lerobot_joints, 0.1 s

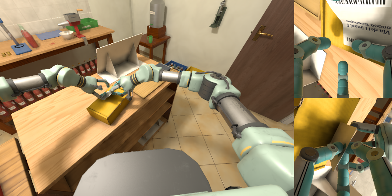R joints 79 16 -88 80 -83 40 149, 571 142 984, 11 83 -55, 30 50 81, 0, tips 0 -8 146, 6 5 146, -6 4 146. L joints 92 49 -106 93 -101 43 -146, 629 209 951, 45 -43 -78, -89 -12 -44, 40, tips 0 24 145, 26 -15 147, -26 -15 147. Torso joints 380. Base. Camera 105 -6 1415, 68 -7 -73, -9 -100 0
{"right_j1.pos": 78.7, "right_j2.pos": 16.4, "right_j3.pos": -88.0, "right_j4.pos": 80.1, "right_j5.pos": -83.0, "right_j6.pos": 40.2, "right_j7.pos": 149.3, "right_grip.pos": 0, "right_thumb_x.pos": 0.0, "right_thumb_y.pos": -8.2, "right_thumb_z.pos": 146.4, "right_index_x.pos": 6.3, "right_index_y.pos": 4.7, "right_index_z.pos": 145.9, "right_middle_x.pos": -6.0, "right_middle_y.pos": 4.1, "right_middle_z.pos": 146.0, "left_j1.pos": 92.2, "left_j2.pos": 48.8, "left_j3.pos": -105.9, "left_j4.pos": 92.8, "left_j5.pos": -101.2, "left_j6.pos": 43.3, "left_j7.pos": -146.0, "left_grip.pos": 28, "left_thumb_x.pos": 0.0, "left_thumb_y.pos": 24.0, "left_thumb_z.pos": 144.5, "left_index_x.pos": 26.2, "left_index_y.pos": -15.3, "left_index_z.pos": 146.9, "left_middle_x.pos": -26.2, "left_middle_y.pos": -15.2, "left_middle_z.pos": 147.0, "t1.pos": 380.4, "forward.pos": 0.0, "left.pos": 0.0, "turn_left.pos": 0.0}

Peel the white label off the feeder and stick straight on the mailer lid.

{"right_j1.pos": 78.7, "right_j2.pos": 16.4, "right_j3.pos": -87.9, "right_j4.pos": 80.1, "right_j5.pos": -82.9, "right_j6.pos": 40.3, "right_j7.pos": 149.2, "right_grip.pos": 0, "right_thumb_x.pos": 0.0, "right_thumb_y.pos": -2.2, "right_thumb_z.pos": 142.7, "right_index_x.pos": -1.2, "right_index_y.pos": -0.7, "right_index_z.pos": 141.0, "right_middle_x.pos": 1.1, "right_middle_y.pos": -0.9, "right_middle_z.pos": 141.5, "left_j1.pos": 91.8, "left_j2.pos": 48.5, "left_j3.pos": -106.1, "left_j4.pos": 92.5, "left_j5.pos": -101.5, "left_j6.pos": 42.9, "left_j7.pos": -145.8, "left_grip.pos": 33, "left_thumb_x.pos": 0.0, "left_thumb_y.pos": 33.6, "left_thumb_z.pos": 148.1, "left_index_x.pos": 26.4, "left_index_y.pos": -15.5, "left_index_z.pos": 147.0, "left_middle_x.pos": -26.5, "left_middle_y.pos": -15.4, "left_middle_z.pos": 147.1, "t1.pos": 380.3, "forward.pos": 0.1, "left.pos": -0.1, "turn_left.pos": 0.0}
